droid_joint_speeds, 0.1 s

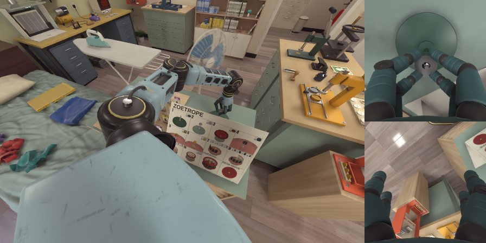R joints 127 55 -105 110 -65 98 144, 418 -216 403, 0 0 -100, 0 100 0, 112, tips 19 -66 131, 19 66 131, -19 66 131, -19 -66 131. L joints 74 47 -92 63 -94 73 -75, 558 364 97, 0 0 -100, -3 -100 0, 10, tips 19 14 130, 19 -12 131, -19 -11 131, -19 14 131. Torso joints 800. Base. Head 59 54. Camera 92 63 670, 30 50 -81, 85 -52 0

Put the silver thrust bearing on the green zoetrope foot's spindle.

[0.00, 0.00, 0.00, 0.00, 0.00, 0.00, 0.00, 0.00, 0.000, 0.000, 0.000, 0.000, 0.000, 0.000, 0.000, 0.000, 0.000, 0.000, 0.000, 0.000, -0.04, -0.04, 0.00, -0.06, 0.00, -0.05, -0.02, 1.00, 0.000, 0.000, 0.000, 0.000, 0.000, 0.000, 0.000, 0.000, 0.000, 0.000, 0.000, 0.000, 0.000, 0.000, 0.000, 0.00, 0.00, 0.00]
